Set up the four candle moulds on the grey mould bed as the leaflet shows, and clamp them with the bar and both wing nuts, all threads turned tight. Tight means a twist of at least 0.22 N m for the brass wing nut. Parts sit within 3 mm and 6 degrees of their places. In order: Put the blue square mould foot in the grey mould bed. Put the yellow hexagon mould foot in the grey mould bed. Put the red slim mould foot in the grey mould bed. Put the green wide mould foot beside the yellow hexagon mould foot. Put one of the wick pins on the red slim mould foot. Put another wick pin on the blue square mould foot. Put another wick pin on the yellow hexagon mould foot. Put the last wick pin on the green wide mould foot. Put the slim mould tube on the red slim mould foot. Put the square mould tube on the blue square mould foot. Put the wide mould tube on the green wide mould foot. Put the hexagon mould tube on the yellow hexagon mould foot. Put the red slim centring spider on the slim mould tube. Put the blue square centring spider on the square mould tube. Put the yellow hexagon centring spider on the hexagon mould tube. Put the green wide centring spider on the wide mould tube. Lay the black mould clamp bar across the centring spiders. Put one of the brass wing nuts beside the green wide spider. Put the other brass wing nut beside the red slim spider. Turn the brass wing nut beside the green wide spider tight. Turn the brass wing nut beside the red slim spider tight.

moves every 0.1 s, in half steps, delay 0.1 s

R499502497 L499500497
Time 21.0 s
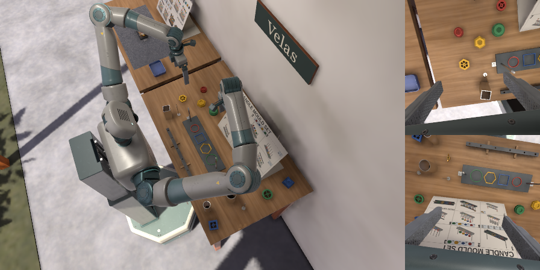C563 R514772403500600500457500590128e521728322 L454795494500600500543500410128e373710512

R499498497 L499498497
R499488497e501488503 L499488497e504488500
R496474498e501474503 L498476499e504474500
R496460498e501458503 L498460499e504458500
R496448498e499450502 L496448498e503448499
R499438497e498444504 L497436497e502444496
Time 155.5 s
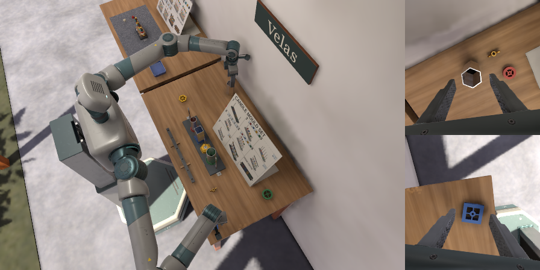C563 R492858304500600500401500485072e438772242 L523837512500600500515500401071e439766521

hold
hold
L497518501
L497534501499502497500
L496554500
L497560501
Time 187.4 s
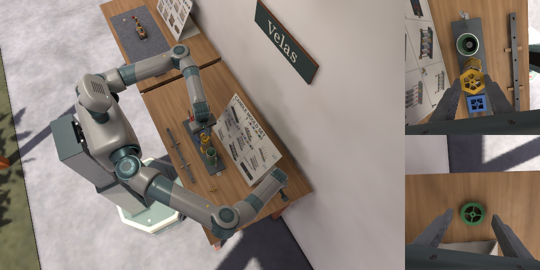C563 R565859343500600500404500473082e503762292 L483827412500600500410500457048e456760492

L497526501500500500500e502508496
L497526501e502518501
L497526501e502518501
L497526501
L497526503
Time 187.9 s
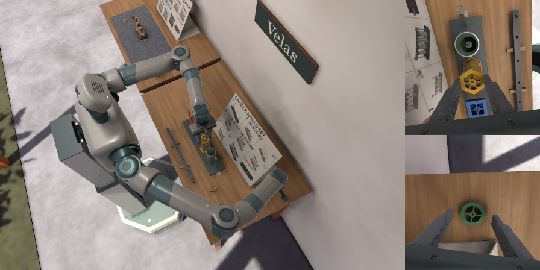C563 R565859343500600500404500473082e503762292 L483832412500600500410500457048e456762492

L497518501
hold
hold
hold
R497508501 L497504501499500502515
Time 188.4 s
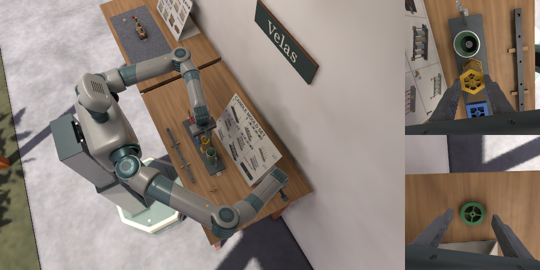C563 R565859343500600500404500473082e503762292 L483835412500600501410501457048e456764492

R497514503 L496500500
R497520503 L494486504
R497520503 L491470511
R495524502 L484462528
R496526500 L473462547500500500497
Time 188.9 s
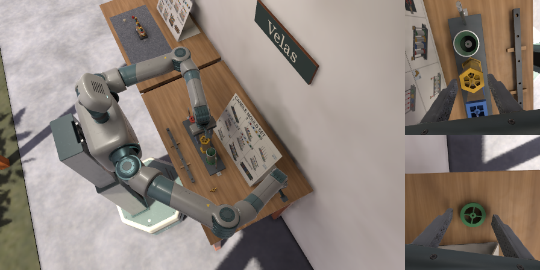C563 R565862344500600500404500473082e504764293 L482832413500600500410500457063e455762494

R496520500 L460470572
R497510501500502500460 L449476593
R497504501500502500460 L442482608
R497502501498500499460 L438484613
R497502501498500499490 L438484613e425486603
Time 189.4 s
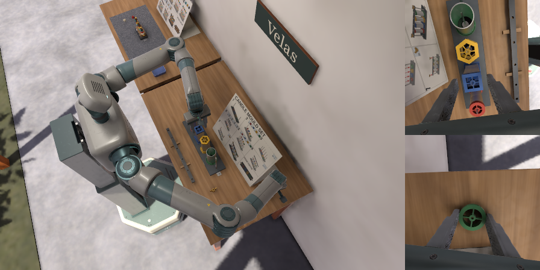C563 R565865344500600500404500473055e504765294 L475826428500600500410500457060e448759508

R497502501500500500490 L438484613e417484601
R498502499500500500490 L438484613e409482600
L438484613e401488597
L438482613500498500500
L437484615
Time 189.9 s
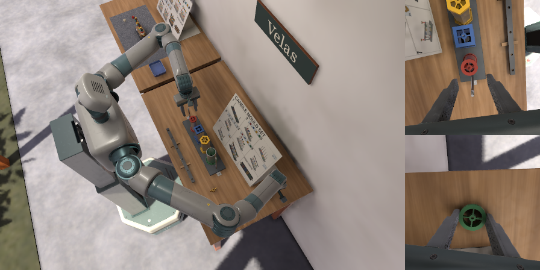C563 R565865344500600500404500473055e504766294 L462822452500600500410500457060e429756531

L437484615
L439484611
L446486601
L452488586
L462492567
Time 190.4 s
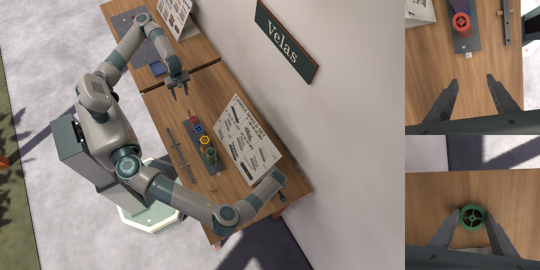C563 R565865344500600500404500473055e504766294 L449819477500600499410500456060e403756548

L473494547
L484498526
hold
hold
hold
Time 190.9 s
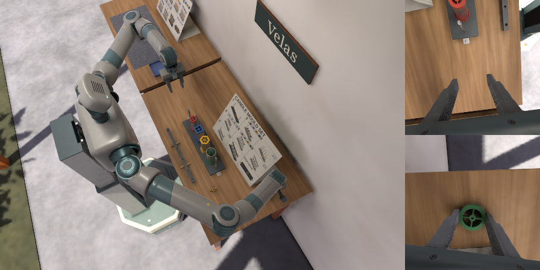C563 R565865344500600500404500473055e504766294 L444817486500600499410500456060e391756553

R496486500e503488503
R493466501e499476497
R483436504
R469416506500498500500
R454400511
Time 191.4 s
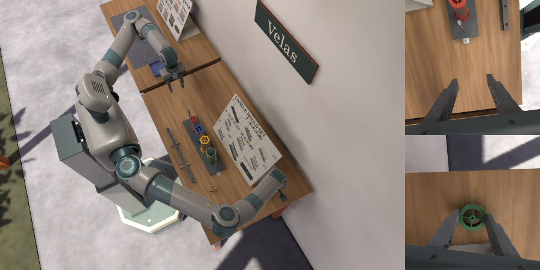C563 R564860344500600500404500473055e503763292 L444817486500600500410500456060e392756553

R442392514500496500500
R431394518
R423402521499496502500e476458470
R408420530501494503500
R394438539501492503500
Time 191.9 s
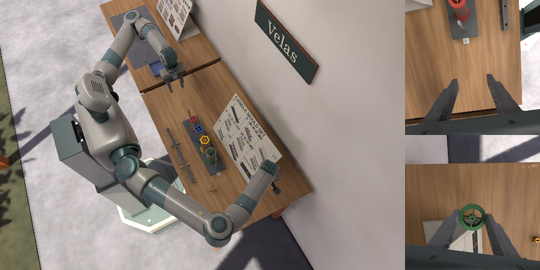C563 R552838347501600500404501471055e497754283 L444817486500600500410500456060e392756553

R383454548
R383460554499492502500
R386462562498492504500
R387464569498492504500e516474524
R391464575501492503500e522466540
